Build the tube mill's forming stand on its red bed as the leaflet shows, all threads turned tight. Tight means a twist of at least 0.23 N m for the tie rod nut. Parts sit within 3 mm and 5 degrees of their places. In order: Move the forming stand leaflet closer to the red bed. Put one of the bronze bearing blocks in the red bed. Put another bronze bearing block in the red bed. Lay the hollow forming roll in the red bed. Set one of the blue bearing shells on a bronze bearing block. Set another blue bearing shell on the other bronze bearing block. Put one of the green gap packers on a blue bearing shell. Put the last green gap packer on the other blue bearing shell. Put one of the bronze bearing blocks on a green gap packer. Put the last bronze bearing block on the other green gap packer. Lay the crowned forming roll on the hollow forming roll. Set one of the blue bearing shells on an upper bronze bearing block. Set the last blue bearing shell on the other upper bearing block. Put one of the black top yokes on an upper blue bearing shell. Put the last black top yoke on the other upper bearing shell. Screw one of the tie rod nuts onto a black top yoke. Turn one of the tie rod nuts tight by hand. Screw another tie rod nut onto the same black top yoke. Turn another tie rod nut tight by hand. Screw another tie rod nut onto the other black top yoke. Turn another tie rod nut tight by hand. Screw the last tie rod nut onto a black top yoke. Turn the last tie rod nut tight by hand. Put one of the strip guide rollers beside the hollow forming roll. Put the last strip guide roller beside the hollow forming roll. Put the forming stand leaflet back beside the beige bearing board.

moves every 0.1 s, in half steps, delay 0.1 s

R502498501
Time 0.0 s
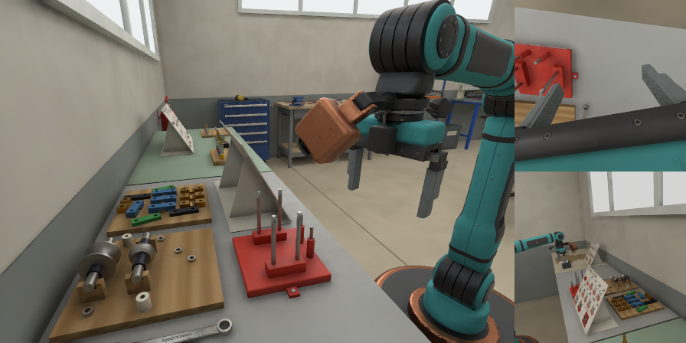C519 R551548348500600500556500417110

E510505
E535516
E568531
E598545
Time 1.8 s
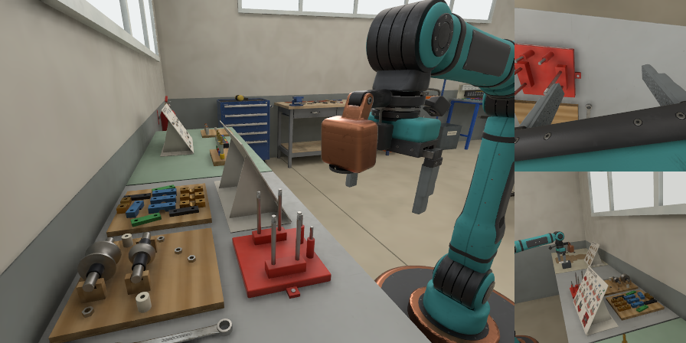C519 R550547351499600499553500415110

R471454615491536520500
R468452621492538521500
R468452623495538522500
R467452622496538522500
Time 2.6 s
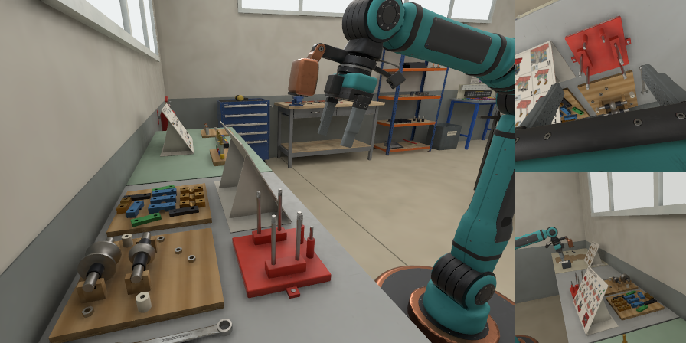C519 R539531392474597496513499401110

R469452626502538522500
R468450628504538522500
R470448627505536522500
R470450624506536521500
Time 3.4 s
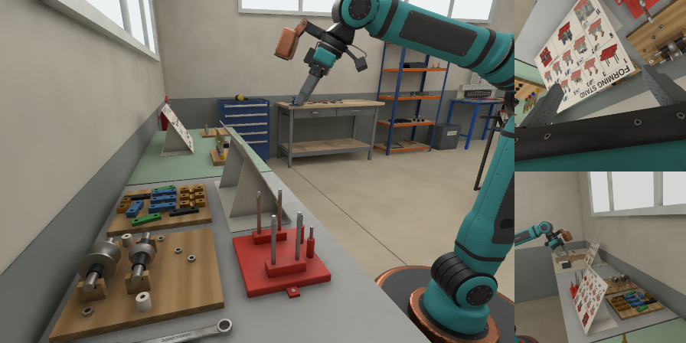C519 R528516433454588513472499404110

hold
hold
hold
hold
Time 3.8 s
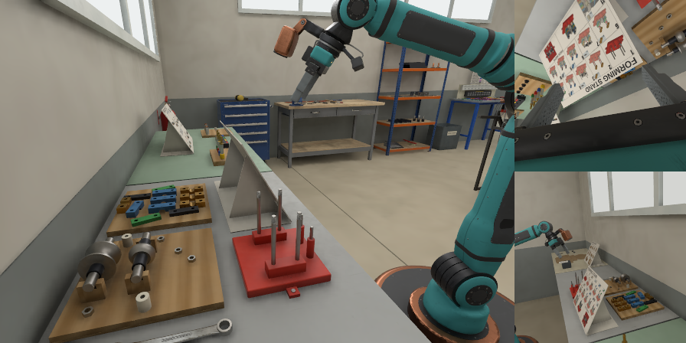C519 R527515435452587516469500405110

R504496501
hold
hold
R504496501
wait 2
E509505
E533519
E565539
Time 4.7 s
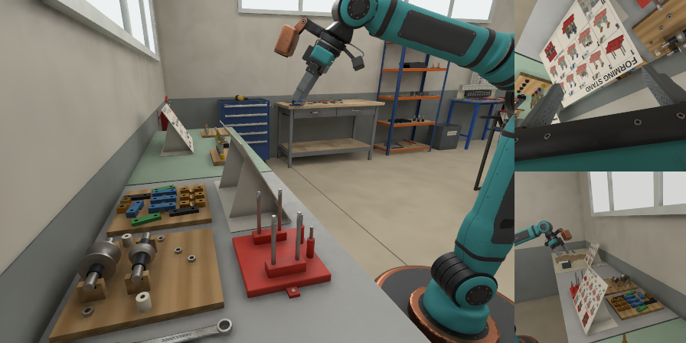C519 R527514436452587516469500405110

E593555
E604562
E593555
E564538
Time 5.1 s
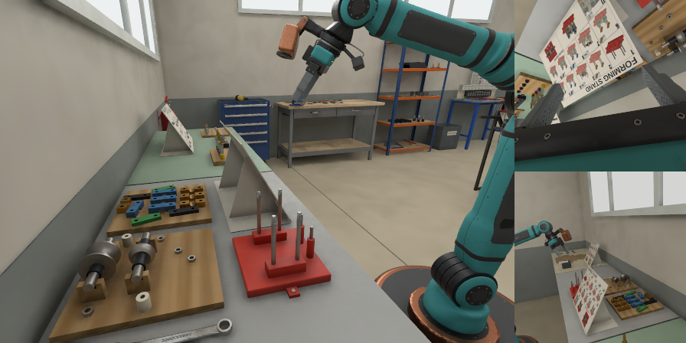C519 R527514436452587516469500405110

hold
hold
hold
hold
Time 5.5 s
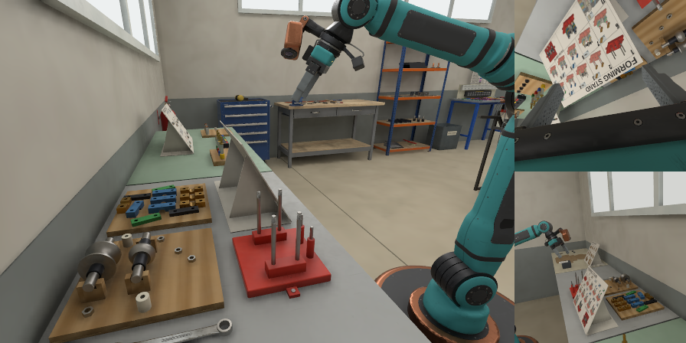C519 R527514436452587516469500405110

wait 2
E499499
E485491
E458475
E425456
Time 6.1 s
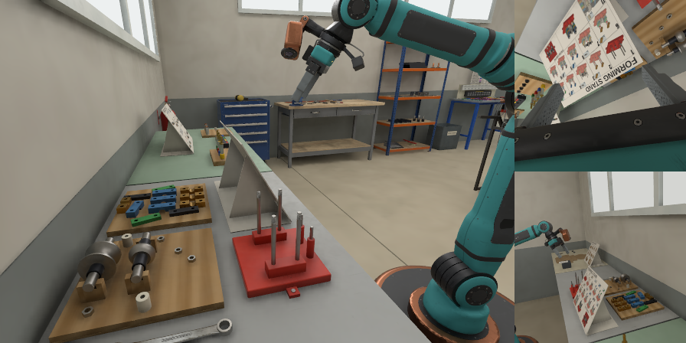C519 R527514436452587516469500405110

E402442
E397439
E414449
E446468
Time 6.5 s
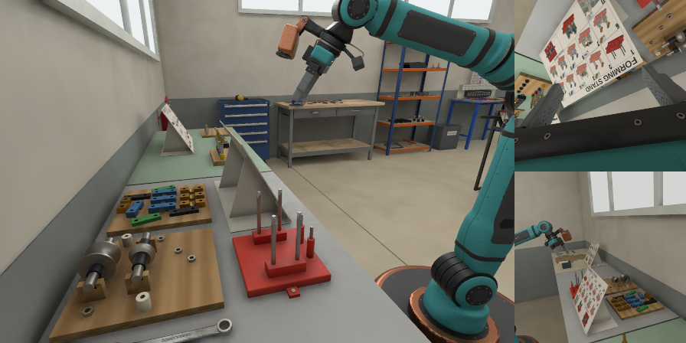C519 R527514436452587516469500405110

hold
hold
hold
hold
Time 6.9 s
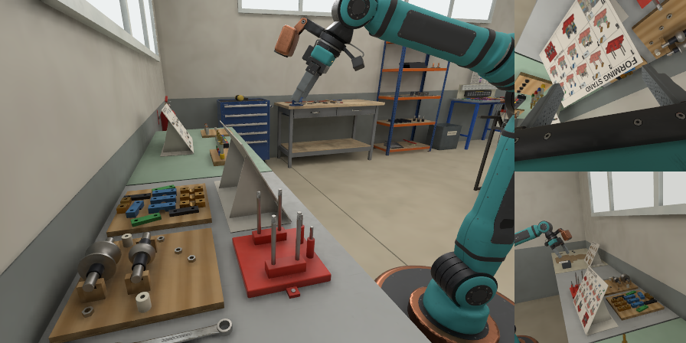C519 R527514436452587516469500405110

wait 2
B501500499
B508498493
B520494482
B533490470
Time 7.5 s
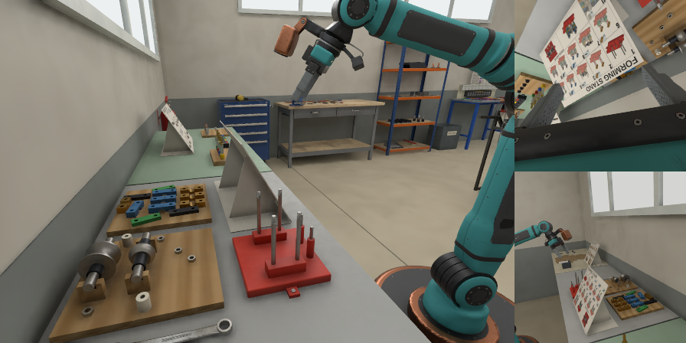C519 R527514436452586516468500405110

B544487460
B552485453
B557483448
B559482447
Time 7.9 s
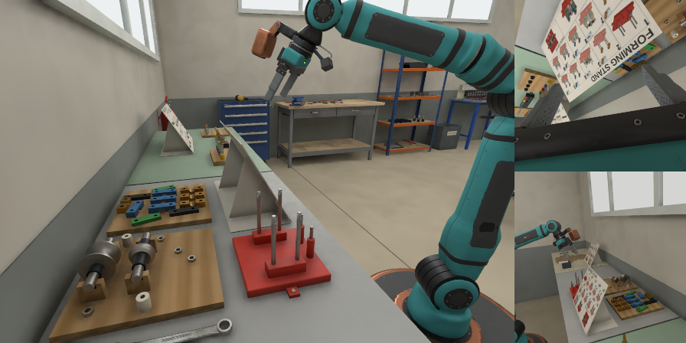C519 R510514448454586521458500409110

B557483448
B552484452
B545487459
B534490469
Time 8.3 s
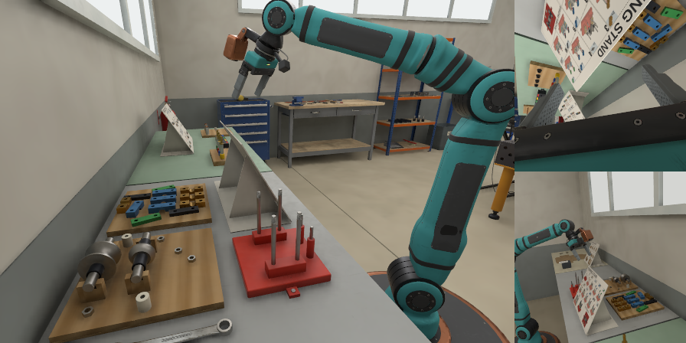C519 R489514468458587528444500417110

B521494481
hold
hold
hold
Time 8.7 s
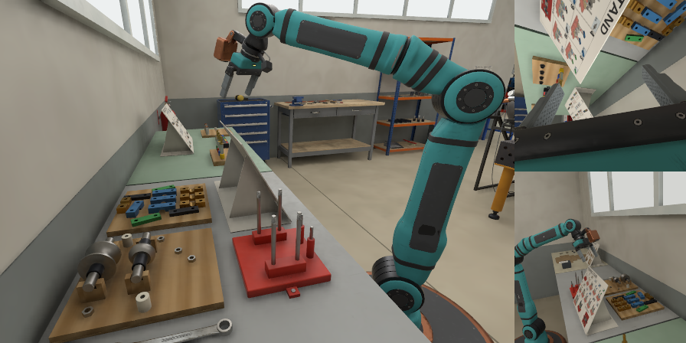C519 R481514477460587530439500421110

hold
hold
hold
hold
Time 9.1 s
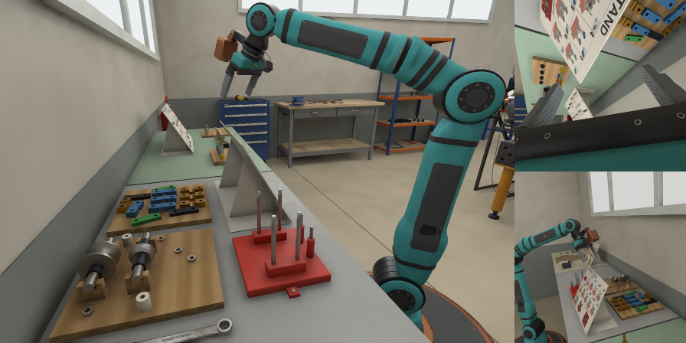C519 R481514477460587531439500421110

R498514494505512494460
R493528488509524485460
R488542482514534479460
R486546481516536476460
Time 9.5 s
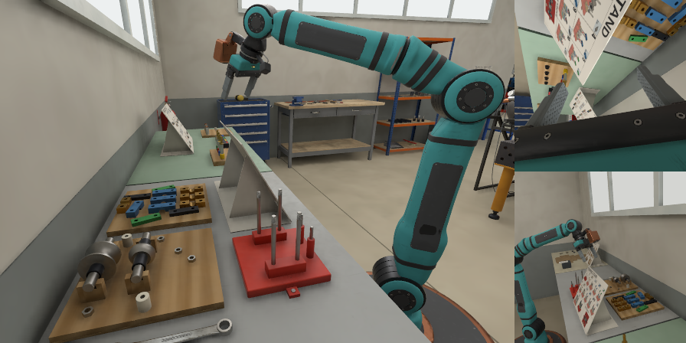C519 R481517476465587535435504425087

R488548479516538473461
R489546479514538473500
R488546477513538472500
R490546476511538471500
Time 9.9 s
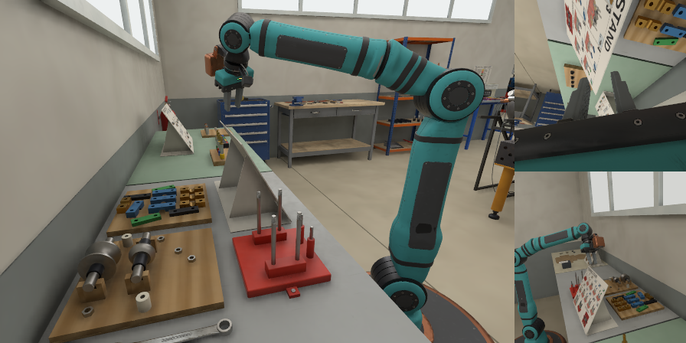C519 R478525472488587548421521442030

R490546475510538470500
R489546475510536471500
R490542475510534471500
R492536477507530475500
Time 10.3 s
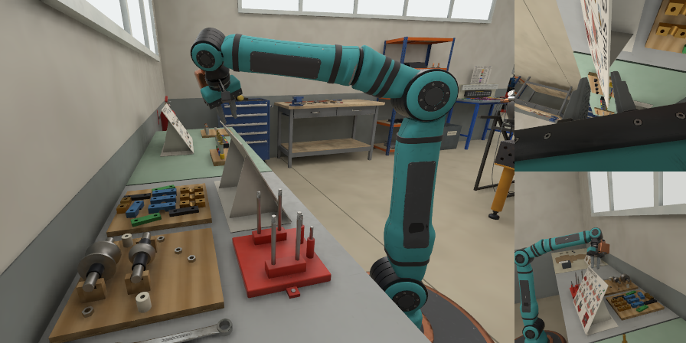C519 R476534468515583554415539463030

R496522483504520482500
hold
R503502497
hold
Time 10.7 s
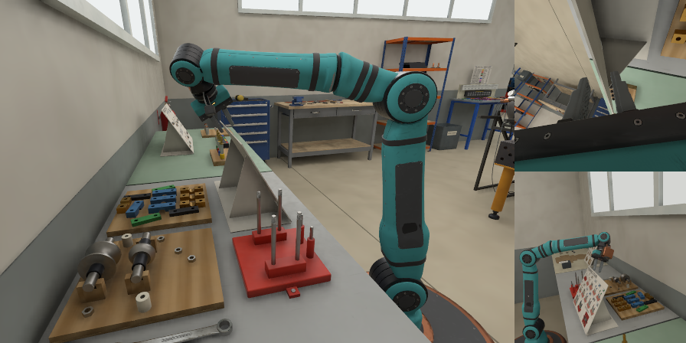C519 R474539465532578553416550477030

hold
R508510508
R514520516
R519530522
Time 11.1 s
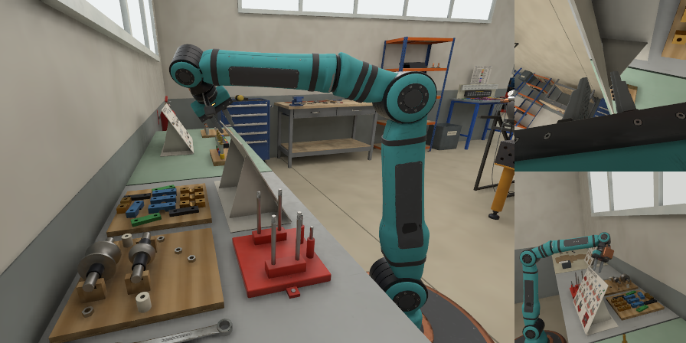C519 R475540465532578553417550477030

R518534524
R518536524
R517530521
R513518514
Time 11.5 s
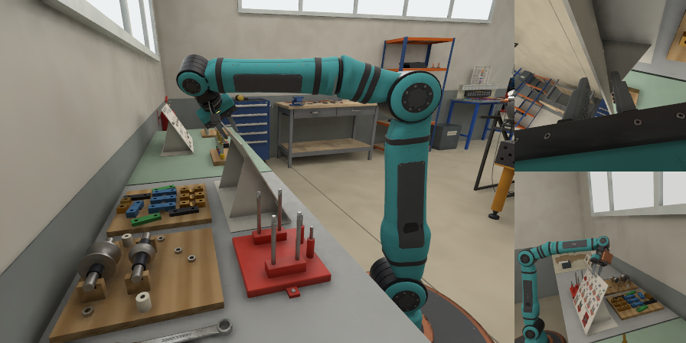C519 R477546470532578553417550477030

hold
hold
R502498499
hold
R502498499500500500470
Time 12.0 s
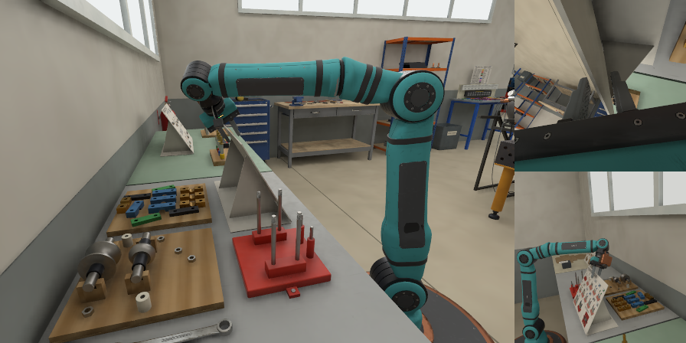C519 R479549472532578553417550477030

hold
hold
hold
hold
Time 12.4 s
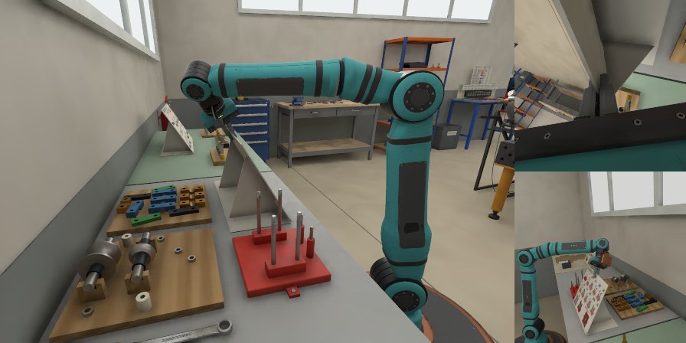C519 R479549472532578553417550477003

hold
R502494499
R502476499497500503500
R501454498495502511500
R497420495489502530500
R491394493484502549500
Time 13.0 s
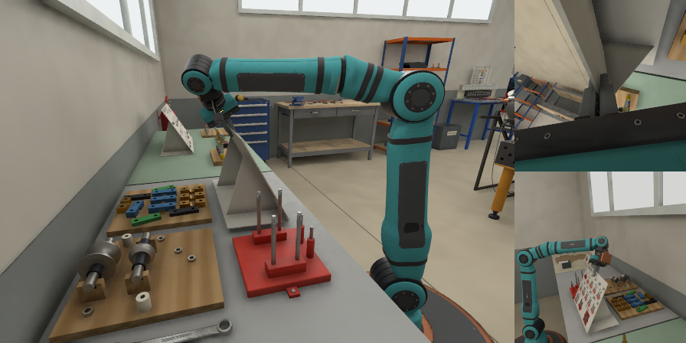C519 R478544472529581551414546476003

R489376487480500563500
R486370475481496569500
R482376453484490566500
R479388429487486559500
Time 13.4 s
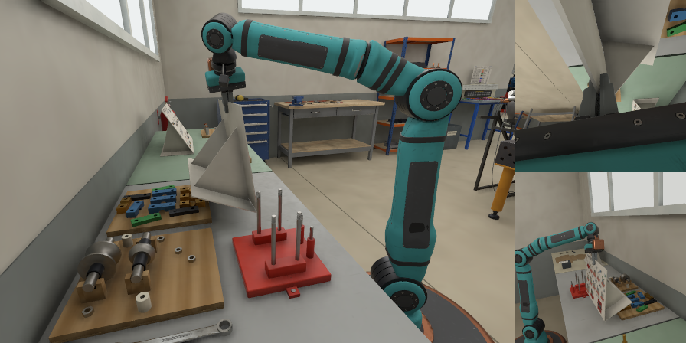C519 R475524469495592539404507472003

R478416401491480543500
R476442382495474528500
R478468368496470516500
R480484366497470507500
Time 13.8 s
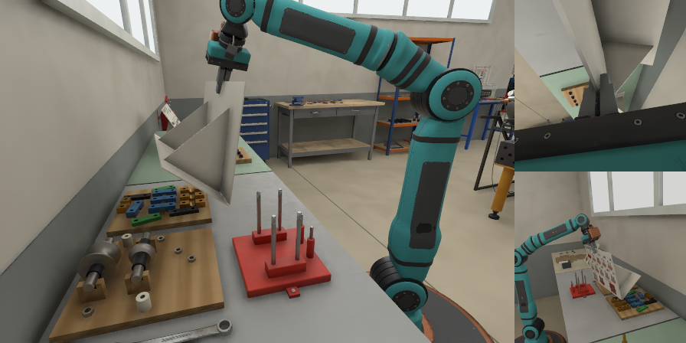C519 R471510452468589532410482460003

R481494363498470504500
R483498362499468502500
R486498362499468502500
R493498361499468502500
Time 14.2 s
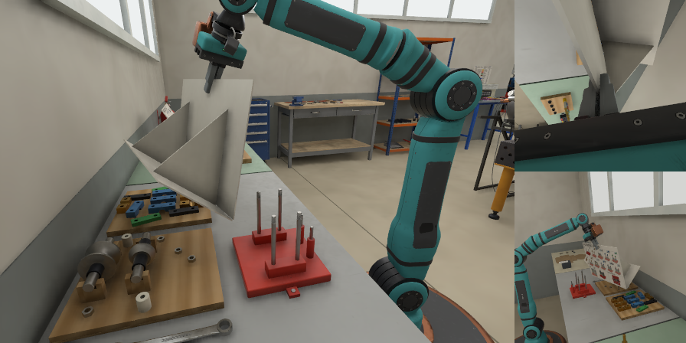C519 R467509428461589524420480444003

R498498362499468502500
R503498360499468502500
R508498362499468501500
R515498363500468500500
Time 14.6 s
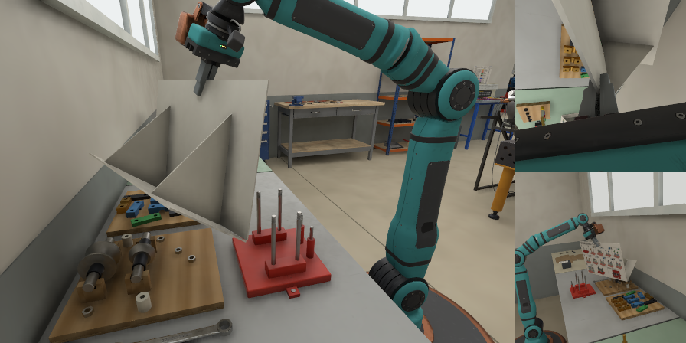C519 R467509403457589516432480429003

R521496364499466501500
R527496363498466501500
R532496366498466501500
R538498366498466501500
